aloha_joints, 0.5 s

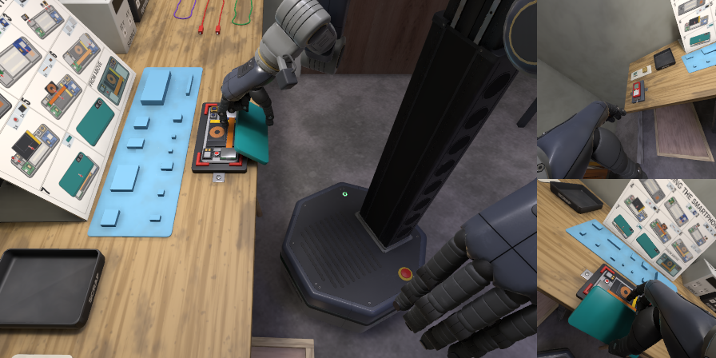R joints 19 4 -60 127 -30 -112 53, 341 -109 897, -5 3 -100, 88 -46 -6, 52, tips 15 1 125, 15 92 126, 6 44 67, -10 41 59, -22 40 54. L joints -95 -66 145 124 79 -114 19, 334 359 1116, 0 0 -100, -100 0 0, 96, tips 15 12 123, 21 -106 124, 4 -106 125, -13 -107 122, -28 -104 102. Torso joints 588. Base. Camera 536 389 1420, -26 -53 -81, -89 45 -1
[-1.663, -1.157, 2.529, 2.173, 1.382, -1.989, 0.325, 1.00, 0.015, 0.012, 0.123, 0.021, -0.106, 0.124, 0.004, -0.106, 0.125, -0.013, -0.107, 0.122, -0.028, -0.104, 0.102, 0.331, 0.065, -1.044, 2.214, -0.530, -1.962, 0.924, 0.54, 0.015, 0.001, 0.125, 0.015, 0.092, 0.126, 0.006, 0.044, 0.067, -0.010, 0.041, 0.059, -0.022, 0.040, 0.054, 0.588, 0.000, 0.000, 0.000]

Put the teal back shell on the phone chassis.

[-1.663, -1.158, 2.529, 2.173, 1.382, -1.989, 0.325, 1.00, 0.015, 0.012, 0.123, 0.021, -0.106, 0.124, 0.004, -0.106, 0.125, -0.013, -0.107, 0.122, -0.028, -0.104, 0.102, 0.331, 0.065, -1.043, 2.213, -0.525, -1.966, 0.925, 0.61, 0.015, -0.004, 0.124, 0.015, 0.096, 0.125, 0.006, 0.043, 0.074, -0.010, 0.039, 0.065, -0.021, 0.038, 0.059, 0.588, 0.000, 0.000, 0.000]
